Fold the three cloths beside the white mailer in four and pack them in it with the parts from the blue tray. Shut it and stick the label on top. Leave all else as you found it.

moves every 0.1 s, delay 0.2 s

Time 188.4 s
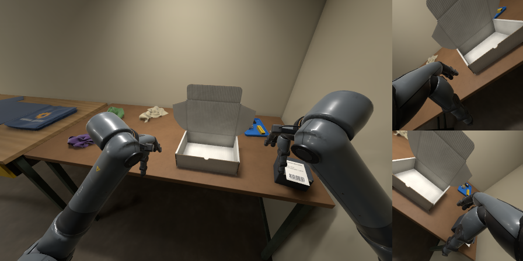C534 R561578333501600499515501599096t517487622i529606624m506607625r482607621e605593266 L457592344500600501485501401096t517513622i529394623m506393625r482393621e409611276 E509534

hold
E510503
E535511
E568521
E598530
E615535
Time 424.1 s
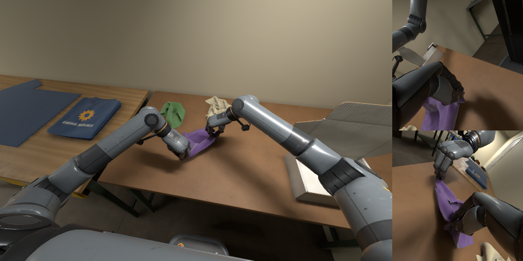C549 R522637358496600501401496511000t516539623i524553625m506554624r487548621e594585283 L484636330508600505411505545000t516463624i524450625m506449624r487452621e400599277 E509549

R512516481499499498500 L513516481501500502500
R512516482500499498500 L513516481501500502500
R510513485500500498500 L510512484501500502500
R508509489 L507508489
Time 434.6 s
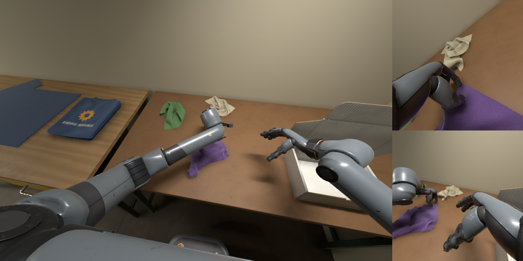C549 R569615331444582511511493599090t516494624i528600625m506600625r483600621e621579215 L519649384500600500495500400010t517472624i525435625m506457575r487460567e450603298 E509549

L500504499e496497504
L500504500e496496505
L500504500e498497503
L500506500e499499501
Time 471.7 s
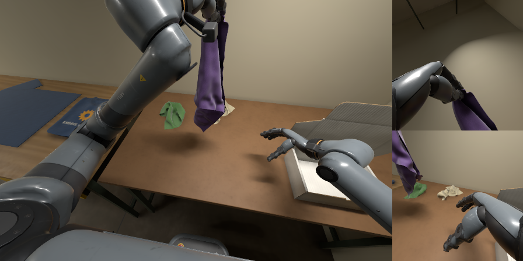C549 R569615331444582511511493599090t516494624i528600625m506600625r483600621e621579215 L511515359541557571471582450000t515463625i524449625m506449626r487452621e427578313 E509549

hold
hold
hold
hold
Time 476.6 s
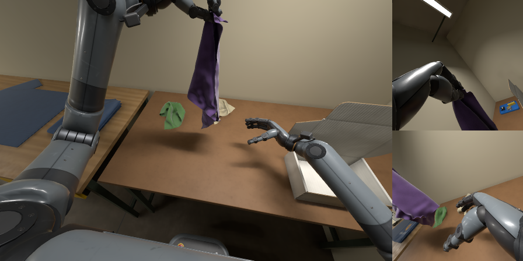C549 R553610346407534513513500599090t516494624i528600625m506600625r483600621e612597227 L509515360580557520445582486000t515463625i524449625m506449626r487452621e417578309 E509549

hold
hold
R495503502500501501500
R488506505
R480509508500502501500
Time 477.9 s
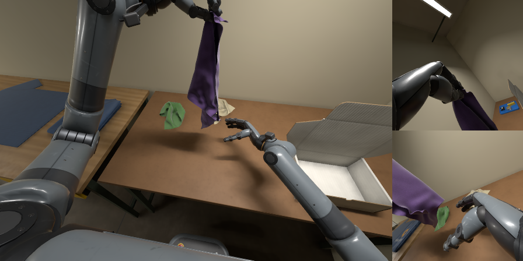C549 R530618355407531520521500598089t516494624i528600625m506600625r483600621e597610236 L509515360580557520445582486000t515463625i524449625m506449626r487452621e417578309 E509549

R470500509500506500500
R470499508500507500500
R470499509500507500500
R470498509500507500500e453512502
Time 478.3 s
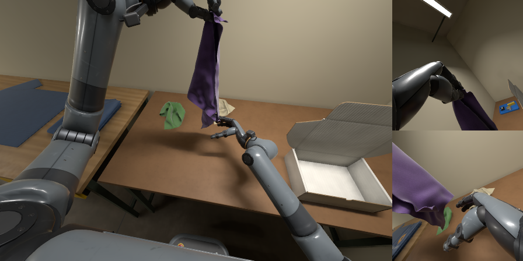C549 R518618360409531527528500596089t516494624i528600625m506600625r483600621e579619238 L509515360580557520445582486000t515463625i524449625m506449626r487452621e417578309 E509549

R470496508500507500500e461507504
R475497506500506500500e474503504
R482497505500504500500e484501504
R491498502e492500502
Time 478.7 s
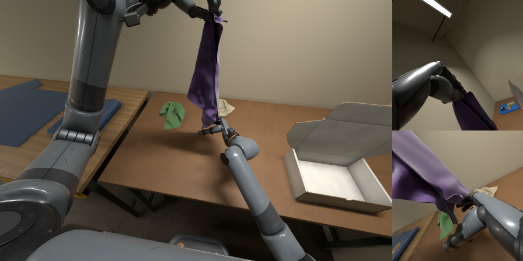C549 R506617364412531536538501593089t516494624i528600625m506600625r483600621e563623240 L509515360580557520445582486000t515463625i524449625m506449626r487452621e418578309 E509549

R498499501501501500500e498500500
hold
R501500499500500500500
R500499499
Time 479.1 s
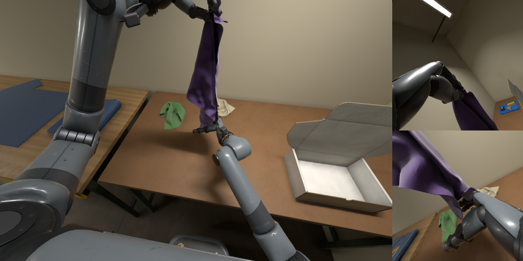C549 R503617364413531538539500592089t516494624i528600625m506600625r483600621e561623240 L509515360580557520445582486000t515463625i524449625m506449626r487452621e417578309 E509549

hold
hold
Rt500503500i500497500m500496500r500497500
Rt500504500i500496500m500495500
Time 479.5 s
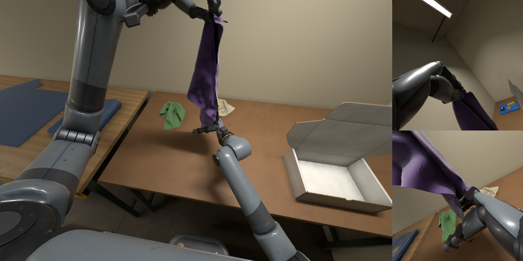C549 R503617364413531537539500592089t516494624i528600625m506600625r483600621e561623240 L509515360580557520445582486000t515463625i524449625m506449626r487452621e418578309 E509549

R500500500m500495500r500496500
Rt500503500i500497500m500495500r500496500
Rt500503500i500497500m500495500r500496500
Rt500503500i500497500m500495500r500496500
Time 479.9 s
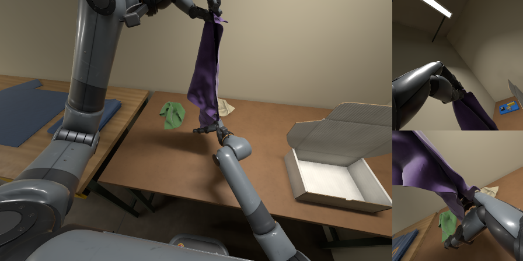C549 R503617364413531537539500592078t517499624i528595625m506593625r483595621e561623240 L509515360580557520445582486000t515463625i524449625m506449626r487452621e417578309 E509549

Rt500503500i500497500m500495500r500496500
Rt500503500i500497500m500495500r500496500
Ri500497500m500495500r500496500
Rt500503500i500497500m500495500r500496500
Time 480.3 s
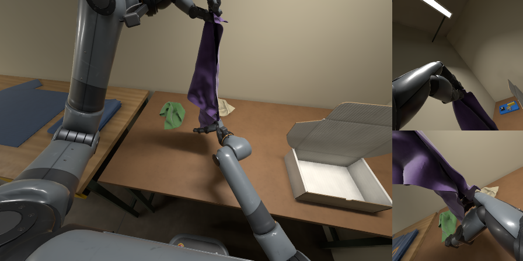C549 R503617364413531537539500592069t517503624i528591625m506587625r484590621e561623240 L509515360580557520445582486000t515463625i524449625m506449626r487452621e417578309 E509549

Ri500497500m500495500r500496500
Rt500503500i500497500m500495500r500496500
Ri500497500m500495500r500496500
Rt500503500i500497500m500495500r500495500
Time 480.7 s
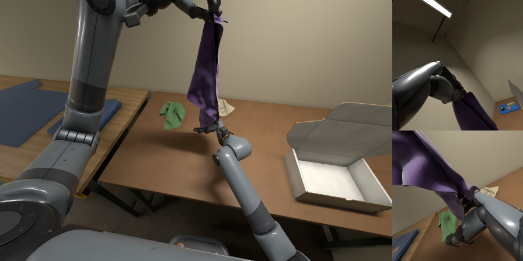C549 R503617364413531537539500592062t517506624i527587625m506580625r484585621e561623240 L509515360580557520445582486000t515463625i524449625m506449626r487452621e417578309 E509549

Ri500496500m500495500r500495500
Rt500503500m500495500r500495500
Rt500503500i500496500m500495500r500495500
Rt500503500i500496500m500495500r500495500
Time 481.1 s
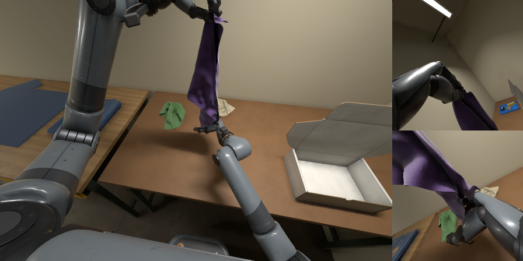C549 R503617364413531537539500592053t517509624i527583625m506574625r485579621e561623240 L509515360580557520445582486000t515463625i524449625m506449626r487452621e417578309 E509549

Rt500503500i500496500m500495500r500495500
Rt500504500i500495500m500495500r500494500
Rt500504500i500495500m500495500r501494500
Rt500505500i499494500m500495500r501494500
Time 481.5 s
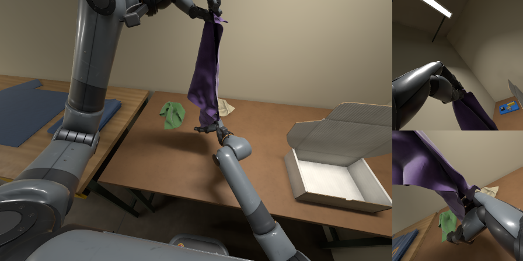C549 R503617364413531537539500592043t517513624i526577625m506568625r485572621e561623240 L509515360580557520445582486000t515463625i524449625m506449626r487452621e417578309 E509549

Rt500505500i499494500m500495500r501494500
Rt500506500i499494500m500494500r501494500
Rt500506500i499494500m500494500r501494500
Rt500507500i499493500m500494500r501494499
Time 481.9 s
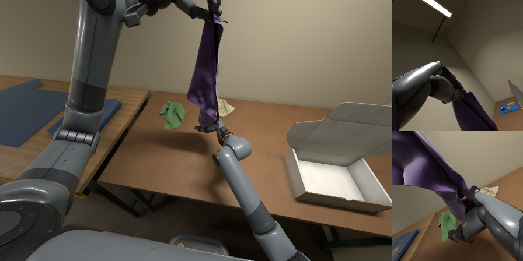C549 R503617364413531537539500592030t517519624i526570625m506561625r486565621e561623240 L509515360580557520445582486000t515463625i524449625m506449626r487452621e417578309 E509549

Rt500507500i499493500m500494500r501494499
Rt500507500i499493500m500494500r501494500
Rt500507499i499493499m500494499
Rt500507499i499493499m500494499r500495500
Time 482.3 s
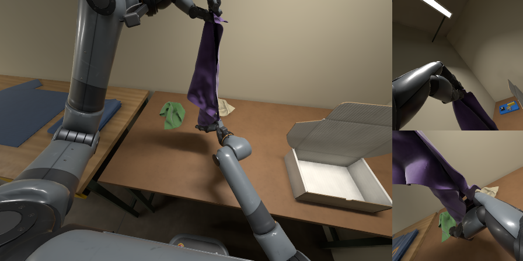C549 R503617364413531537539500592016t517526624i525562625m506554625r486558621e561623240 L509515360580557520445582486000t515463625i524449625m506449626r487452621e417578309 E509549

Rt500506500i499494500m500495500r501494500
Rt500505500i500495500
Rt500505500i499495500r500494500
Rt500506500i499494500
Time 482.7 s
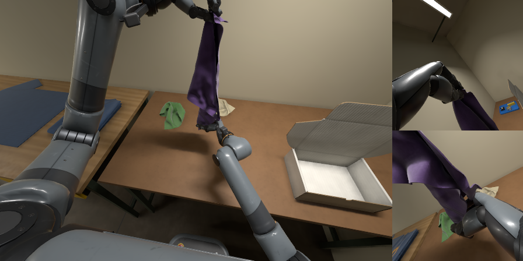C549 R503617364413531537539500592000t517534624i524554625m506548625r487551621e561623240 L509515360580557520445582486000t515463625i524449625m506449626r487452621e417578309 E509549

Ri500494499
Rt500506500
Ri500498499
Rt500510497i500494498m500497498
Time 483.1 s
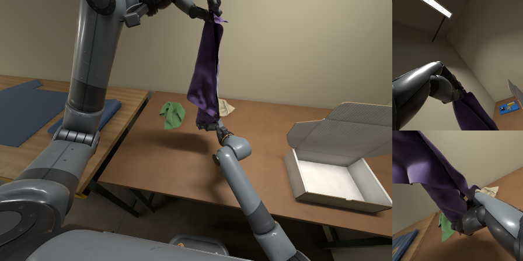C549 R503617364413531537539500592000t517536625i524551625m506549626r487547621e561623240 L509515360580557520445582486000t515463625i524449625m506449626r487452621e417578309 E509549

Rt501517494i499490496m500495497
Rt502521492i499488495m500493496
hold
hold
hold
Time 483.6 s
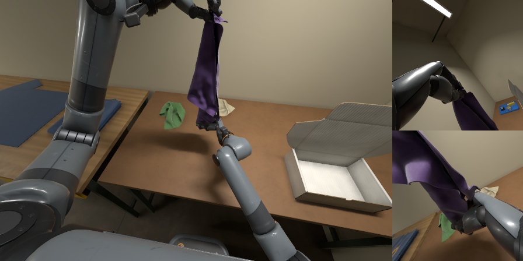C549 R503617364413531537539500592000t517538624i524550625m506549625r487547621e561623240 L509515360580557520445582486000t515463625i524449625m506449626r487452621e417578309 E509549

hold
hold
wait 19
R507499498500500498500e513499501 L495504500499497502500
R516498497499499495500e524497502 L489508501497494503500
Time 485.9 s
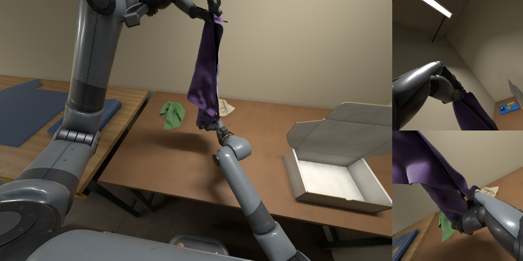C549 R503617364413531537539500592000t517538624i524550625m506549625r487547621e561623240 L509515360580557520445582486000t515463625i524449625m506449626r487452621e417578309 E509549

R525497495498498492500 L483513501495491505500
R530496493498498490500 L478517502494488506500
R531495493497497489500 L477520502494487506500
R531493493497497488500 L477521502494486507500
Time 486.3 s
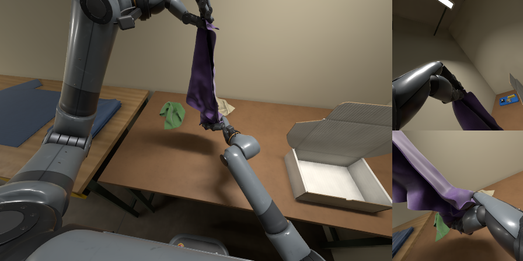C549 R513616362416541535537498593000t517538624i524550625m506549625r487547621e573621241 L502521361573564526442577473000t515463625i524449625m506449626r487452621e410578305 E509549

R530491494498497488500 L478522503494486507500
R528492494497498489500 L479523502494487507500
R527491495497498489500 L478523502494487507500
R525490495497497488500 L478524502494487507500
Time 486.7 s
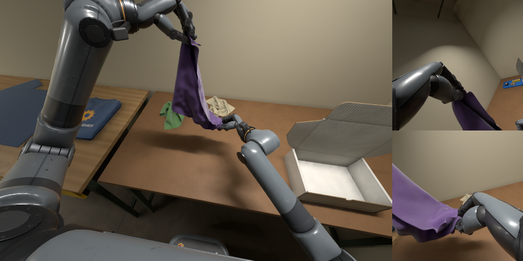C549 R526613359423556530533496594000t517538624i524550625m506549625r487547621e587615242 L492530362560573534443568455000t515463625i524449625m506449626r487452621e402579298 E509549

R523490495498497488500 L480524502493487507500
R522488496498497488500 L481526503493486506500
R520487496499496487500 L481527503492487504500
R519486496500496485500 L481528503490489502500
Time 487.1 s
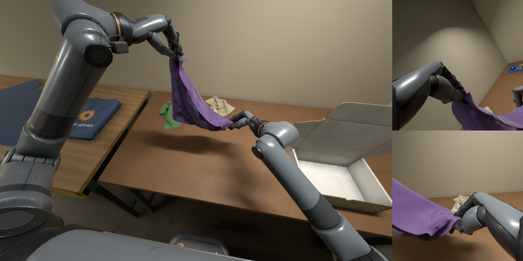C549 R537610357433570525528493596000t517538624i524550625m506549625r487547621e598608244 L482541363546581537448558437000t515463625i524449625m506449626r487452621e396580291 E509549

R518483496501496484500e523477508 L480528504489489502500
R517481496501495484500 L481529504490488502500
R516478496501495485500 L482531503490488501500
R515476496501495485500 L482532502490489501500
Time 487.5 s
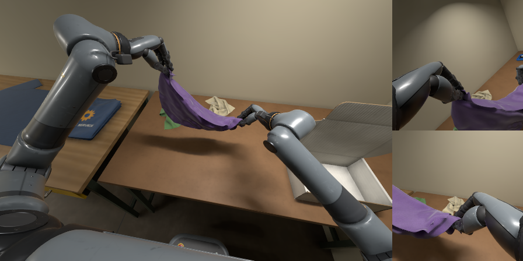C549 R546602355451585522519486597000t517538624i524550625m506549625r487547621e608599247 L473556365537588530461545420000t515463625i524449625m506449626r487452621e392582285 E509549

R514474497501495484500 L482533503490489501500
R513473497501496484500 L482534503489489501500
R511471497501496484500 L483535503489489501500
R510471497500495485500 L485534503490489502500
